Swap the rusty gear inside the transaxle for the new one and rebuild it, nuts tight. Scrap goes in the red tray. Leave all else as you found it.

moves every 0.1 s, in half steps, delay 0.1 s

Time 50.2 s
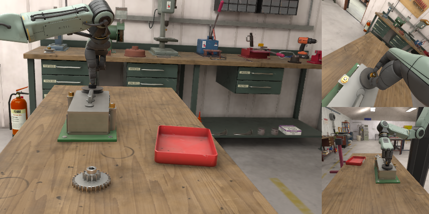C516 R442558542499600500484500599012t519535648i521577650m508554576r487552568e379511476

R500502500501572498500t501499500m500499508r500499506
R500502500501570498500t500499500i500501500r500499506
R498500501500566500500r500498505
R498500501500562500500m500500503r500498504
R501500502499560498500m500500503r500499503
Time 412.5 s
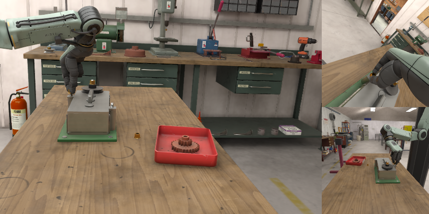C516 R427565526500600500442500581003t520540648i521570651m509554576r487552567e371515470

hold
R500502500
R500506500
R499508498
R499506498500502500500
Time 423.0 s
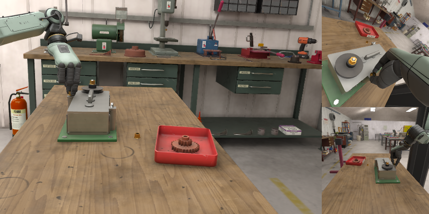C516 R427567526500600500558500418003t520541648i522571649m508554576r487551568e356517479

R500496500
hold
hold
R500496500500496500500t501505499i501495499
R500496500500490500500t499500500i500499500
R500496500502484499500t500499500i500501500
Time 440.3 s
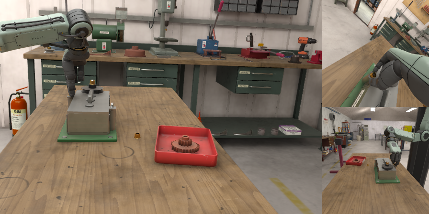C516 R427567526501600500459500591013t519534649i520579650m508552589r487548579e363517466

R500498500498446501500
hold
hold
hold
hold
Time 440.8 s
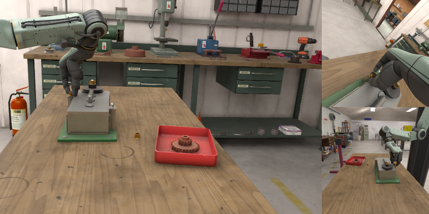C516 R427567526500600500432500574013t519534649i520579650m508552589r487548579e373514472

hold
R501502502t500503500i500497500
R500502500500504500500t500505500i500494500
R500500500500506500500i500494500
R500500500500508500500t500505500i500495500
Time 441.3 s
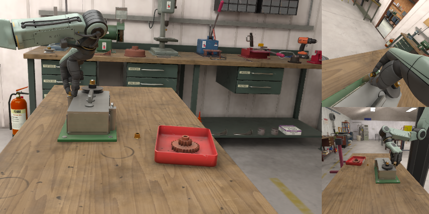C516 R427567526500600500434500575008t519537649i521575650m508552589r487548579e373514472

R500500500500510500500t500504500i500495500
R498500499500518500500t500504500
R498500501500548500500t501503499i501496499m500500499
R500500500500576500500t502508497i502492497m501500496r500501497
R499500498500586500500t502512496i502489496r500500496
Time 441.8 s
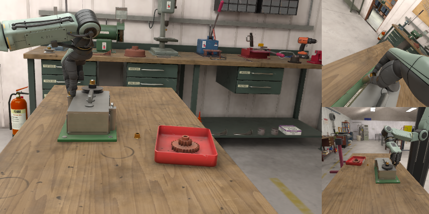C516 R427567526500600499458501591003t519540649i521571650m508552589r487548579e368516469

R498500499502586499500m500500496
R498500501501582498500t502512497i501488496m500500496r500500497
R498500501499578498500m500500496r500500497
R498498501499570498500m500500496r500500497
R498498501501564498500m500500496r500501497
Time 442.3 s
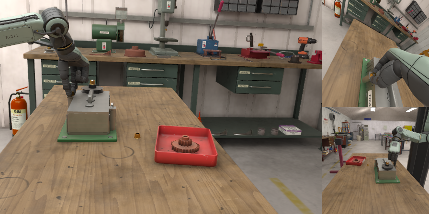C516 R427567526499600499533501595002t518541648i521571650m508553582r487548574e347520460

R498500501501560498500m500500496r500501497
R498498501499558498500
R498498501499554498500t503512496m500501497r500501497
R499500502499552498500
R501498502500550500500
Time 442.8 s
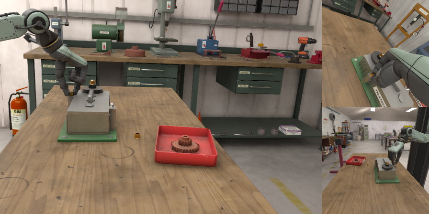C516 R427567526500600500577500564002t519541648i521571650m508553577r487550569e337520454

R501498502500550500500r500502499
R499498502499552498500
R499498502499554498500
R501498502500558500500
R501498502500562500500
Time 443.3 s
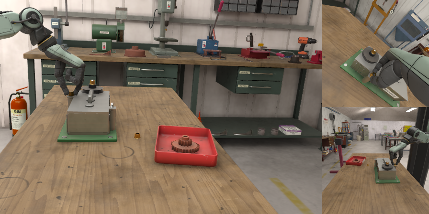C516 R427567526500600500598500519002t519541648i521571650m508554576r487552568e338520454

R499498502498566501500
R501498502498572501500
R501498502498578501500
R501498502498582501500
R501498504498584501500
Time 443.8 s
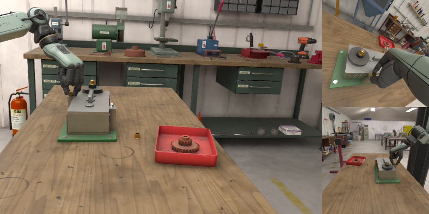C516 R427567526500600501589500454002t519541648i521571650m508554576r487552568e347520464

R501498502498580501500
R501498502498550501500
R501498502499518502500
R501498502499504502500
hold
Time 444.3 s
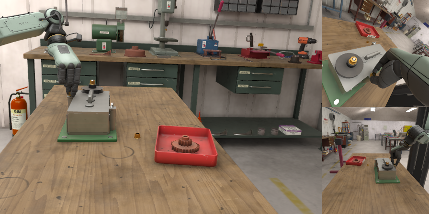C516 R427567526500600500558500419002t518541648i521571650m508554576r487552568e356517478

R501498502
Rt504512497
hold
R500498500500498500500t502506498i501494498
R501498502500494500500t499500500i500499500
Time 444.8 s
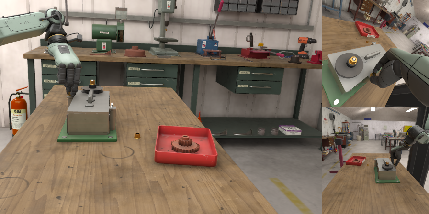C516 R427567526500600500558500419002t519541648i521571650m508554576r487552568e356517479

R501498502500488500500t499500500i500501500
R501498502500482500500t500499500
R500500500500464500500i500501500
R500500500502438499500t501499500
R498500499502422499500t500495500i499505500m500500501r500500501
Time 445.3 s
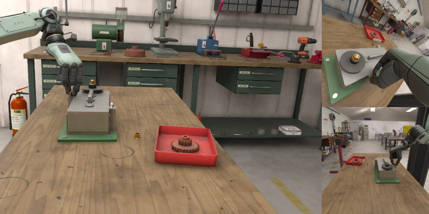C516 R427567527500600499576500435006t519539648i521574650m508554576r487552568e354518475

R497500497500418500500t500495500i499505499m500501504r500498505
R499500498500422500500i499505499m500499505r500497508
R500500500502428499500i500502500m500499509r500497508
R500502500502434499500t501499500m500499506r500499506
R499502498502438499500m499502504r500500504
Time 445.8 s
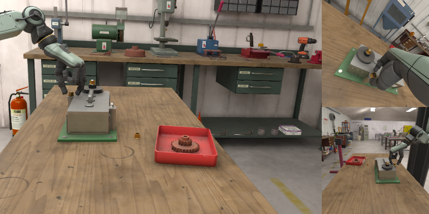C516 R427567526499600499600501501013t519534648i520580650m508553584r487549576e342520458

R499500498502442499500i500499500m500500503
R499500498502446499500m500500503
R499500498502448499500
R502500499502450499500m500500502
R502500499500450500500
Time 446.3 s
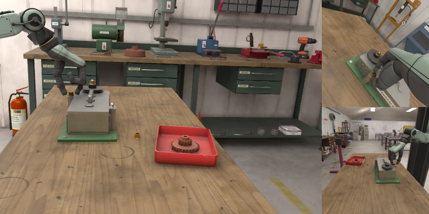C516 R427567526500600500586500552013t519534648i521579650m508553588r487549579e337520453

R500500500500448500500
R500500500500448500500
R500500500500446500500
R500500500500442500500
R502500499500438500500
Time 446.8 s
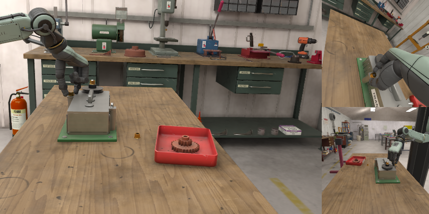C516 R427567526500600500550500587013t520534648i521579650m508553589r487549579e340520456

R500502500501432502500
R500500500499426502500
R502500499498420501500
R502500499498416501500
R500500500499412502500
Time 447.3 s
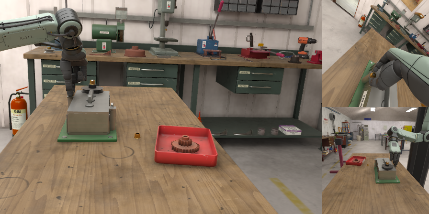C516 R427567526501600500483500599013t520534648i521579650m508553589r487549579e356519463

R500500500499410502500
R500500500499430502500
R498498501499466502500
hold
R498500499
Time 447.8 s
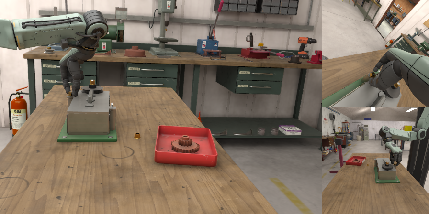C516 R427567527500600500432500574013t520534648i521579650m508553589r487549579e373514472

hold
Rt500503500i500497500
R502500499500502500500t500506500i500495500
R500500500500504500500t500504500
R498500499500506500500t500504500i501495500
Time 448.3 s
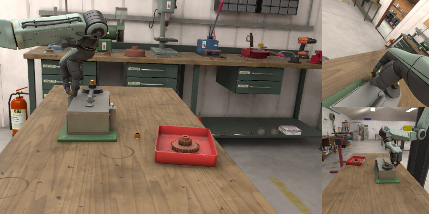C516 R427567526500600500433500574008t520538648i521575650m508553589r487549579e373514472

R498500499500510500500t500503500i501495500
R500500500500514500500t500503500
R500500500500532500500t500501499i500498499
R500500500500564500500t501506498i501494498m500500498r500500498
R500502500500582500500t501511497i501489496m500500496r500500496
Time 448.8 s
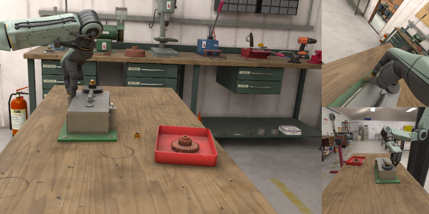C516 R427567526500600500451500587004t519539648i521572650m508553589r487549579e370515469

R498500499499586498500t501511497
R498500499499584498500t502511497i502489497m500500496r500500497
R500500500499580498500i502488496m500500496r500500497
R500500500501574498500m500500496r500500497
R500500500501568498500t502511497m500500496r500501497
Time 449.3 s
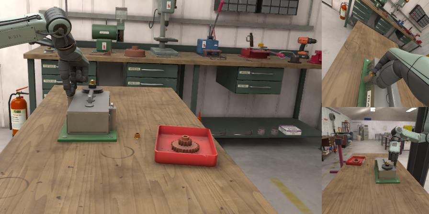C516 R427567526499600499526501596002t519541648i522571650m508553583r487549574e349520461

R498498501499562498500m500500496r500501497
R498498501499558498500
R498500501499554498500m500500497r500501497
R500500500499552498500
R500498500499550498500m500501497r500501498
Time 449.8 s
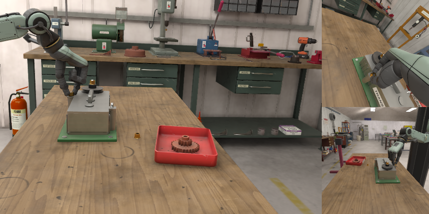C516 R427567526500600500574500567002t519541648i522571650m508553578r487550569e338520455

R500498500500550500500
R500500500500552500500
R498500501499552498500
R498498501500554500500
R500498500500560500500
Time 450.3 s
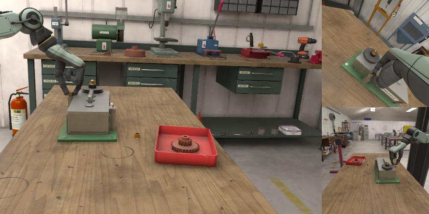C516 R427567526500600500597500525003t519541648i521571650m508554575r487551568e338520453

R500500500498564501500
R498498501498568501500
R501500502500574500500
R501500502500580500500
R500498500499582502500
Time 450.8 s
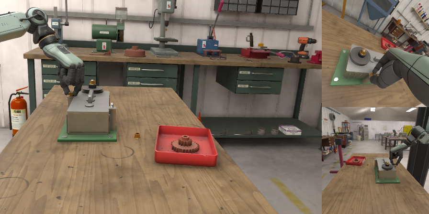C516 R427567526501600501592499460003t519541648i521571650m508554575r487551568e346520463

R501500502499584502500
R501498502499568502500
R500498500499532502500
R500498500
R500498500500500500500
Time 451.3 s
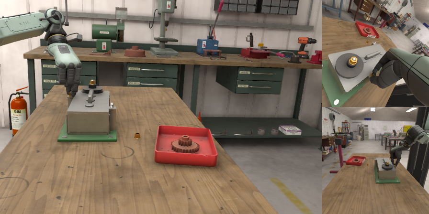C516 R427567526500600500558499419003t519541648i521571650m508554575r487551568e356517478

hold
hold
R500500500501496502500t502506499i501494499
R500500500501492502500t501500500i500499500
R500500500500484500500t500499500i500501500
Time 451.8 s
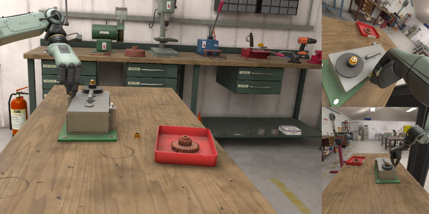C516 R427567526500600500560500420003t519540648i521571650m508554575r487551568e356517478

R500502500500474500500
R498502501500450500500t500499500
R498502501502426499500t500499500i500501500
R498502499502418499500t500495500i500504500
R499502498500418500500t500496500i500504499
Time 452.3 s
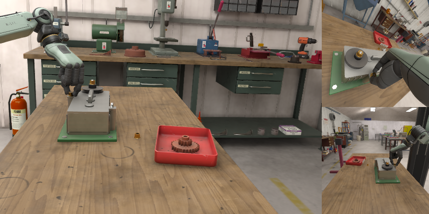C516 R427567526500600500589500454007t519538648i521574650m508554575r487551568e350519469

R500502500500422500500i499504499
R501500502502428499500m500500501r500500501
R500500500502434499500m500499505r500498504
R499500498502440499500i500500501m500498508r500498506
R499500498502444499500t500499500m500497505r500499506
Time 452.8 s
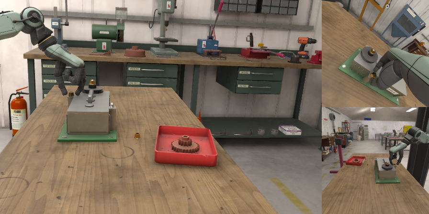C516 R427567526500600499598501521012t519535648i520578649m508553578r487550570e340520455

R500500500502446499500m500498505r500499506
R500502500502448499500m500499504
R500502500502448499500m500500503r500499503
R500500500500448500500m500501502
R500500500500448500500m499501502r500500501
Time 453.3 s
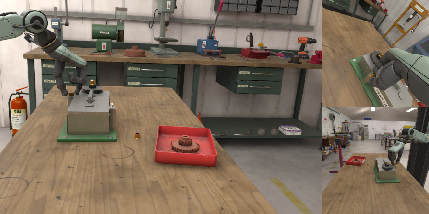C516 R427567526500600500575500566012t519534648i521578650m509551585r487548578e337520454

R502502499501444502500
R502502499501440502500m500501502
R500502500500436500500m500501502
R500502500498432501500
R500500500498426501500
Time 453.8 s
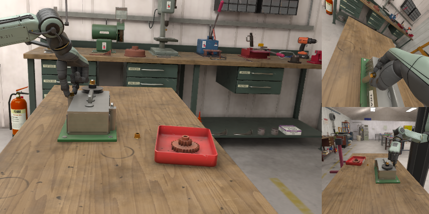C516 R427567526501600500528500596012t519534648i521578650m508552588r487548578e344520459

R500500500499420502500r500500501
R502500499499414502500
R502500499499408502500m500500501
R502500499499406502500
R500498500498414501500
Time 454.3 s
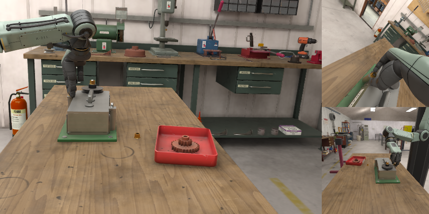C516 R427567526500600500450500587012t519534648i521578650m508552589r487548579e365517467

R498500501498446501500
R500500500
hold
hold
R498500501500500500500
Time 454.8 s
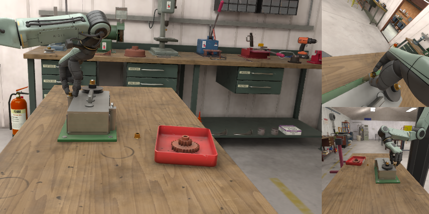C516 R427567526500600500425500566012t519534648i521578650m508552589r487548579e376513473

hold
Rt500503500i500496500
R500500500500502500500t500504500i500495500
R500500500500506500500t500504500i500495500
R500500500500506500500t500504500i501494500
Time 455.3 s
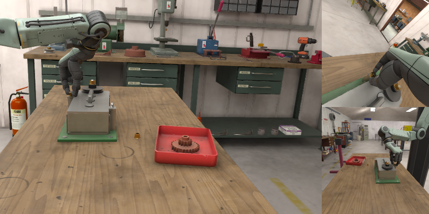C516 R427567526500600500426500567008t519537648i521575650m508552589r487548579e375513473

R500500500500508500500i500499500
R500500500500514500500t500504500
R500502500500534500500t501502499i501495498
R500502500500564500500t501506498i502491497m500500497r500500498
R499502498500584500500t501506498i501491498m500499496r500500496
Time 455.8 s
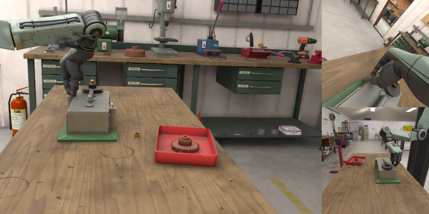C516 R427567526500600500442500581004t519539648i522572650m508552590r487548579e372514471

R498500499499588498500t501508498i501491498
R498500499499586498500i501491498m500500496r500500496
R499500498502582499500t502510498i502489497m500500496r500500497
R499500498501578498500t503511497i502488496m500500496r500500497
R498500499499572498500t502512497i502487496m500500496r500501497
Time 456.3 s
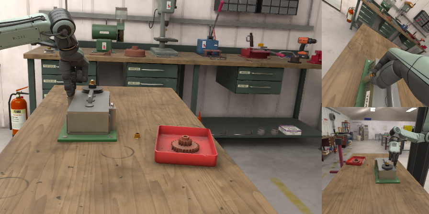C516 R427567526499600500518500598002t519540648i522570650m508552583r487548573e351519461

R498500501499566498500
R498500501499560498500m500500496r500501497
R498500499499556498500
R498500501499554498500t503512497m500501497r500501498
R498502501500552500500
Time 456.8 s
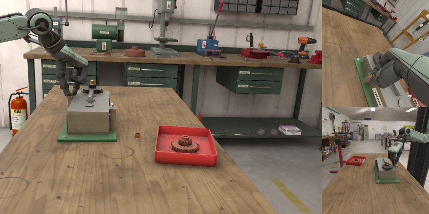C516 R427567526500600500569500572002t518540648i522570650m508552578r487550569e339520455

R498502501500552500500m500502498r500502499
R498502501499552498500
R498502501499552498500
R498502501498554501500
R498502501498558501500
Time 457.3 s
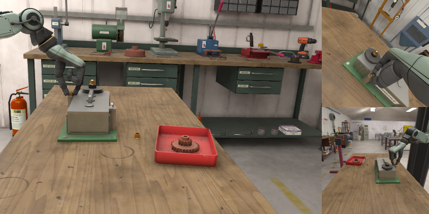C516 R427567526500600501595500531003t519540649i522570650m508554575r487552568e337520453

R498502501498562501500
R498502501498566501500
R499502502498570501500
R499502502498576501500
R498502501499572502500
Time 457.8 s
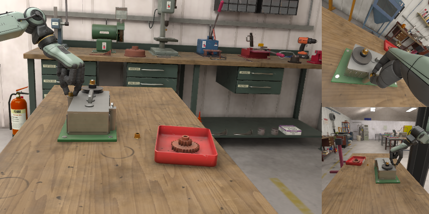C516 R427567526501600501595500470003t519540649i522570650m508554575r487552568e344520461

R499502502499560502500t504512496r500500499
R499500502498540501500
hold
R499500502499504502500
hold
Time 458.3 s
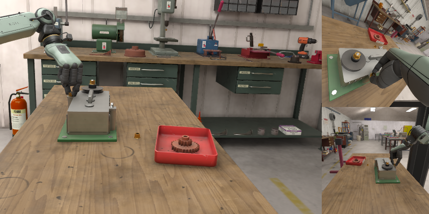C516 R427567526501600500577499437003t519540648i522570650m508554575r487552567e351518471

hold
R501500502500496500500t502506498i501493498
R501502502500490500500t499500500i500500501
R499500502501484502500t500499500i500501500
R499502502501476502500i500501500
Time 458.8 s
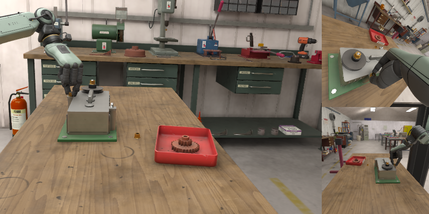C516 R427567526501600500580499440005t519539648i522571651m508554575r487552567e351519471

R501504502500454500500t500499500i500500499
R501502502500434500500t500499500i500501500
R498502499500428500500t500495500i500505499m500500501r500500501
R498502499500430500500t500494500i499508499m500500502r500498506
R500502500502434499500t500496500i499507499m500499508r500497508
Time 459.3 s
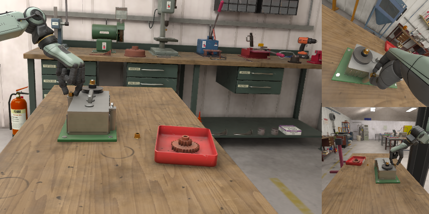C516 R427567526500600499599500487010t519536648i521575650m508554576r487552568e344520461

R500502500502440499500t500499500i499504500m500498509r500497508
R500500500500444500500i499500500m500499505r500499506
R500500500500448500500m500498505r500500504
R502500499502450499500i500498500m500499504r500500503
R502500499502456499500i500498500
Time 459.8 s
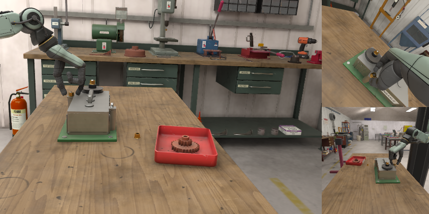C516 R427567526500600499591500541013t519534648i520580650m508551586r487548578e338520454

R499500498500474500500m500501502
R500500500500490500500m500501502
hold
hold
hold
hold
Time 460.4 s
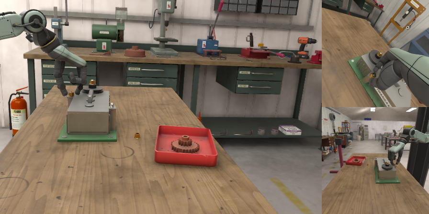C516 R427567526500600500583500556013t519534648i520579650m508552589r487548580e337520454

R499500498t500503500i500497500
R498500499500502500500t500504500i500496500
Rt500504500i500496500
R500500500500504500500t500504500i500496500
R500500500501506502500t500504500i500496500
R500502500500508500500i501496500
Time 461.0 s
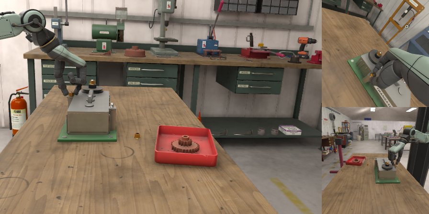C516 R427567526500600500585500553005t519539648i521573650m508552589r487548580e337520453

R500500500500516500500t500504500i500499500
R500500500500526500500t501504499i501496499
R500502500500536500500t502513495i502486495m500500497r500501497
R500502500500542500500t503522492i504477491m500499496r500500496
R500500500500544500500t503523491i504476490
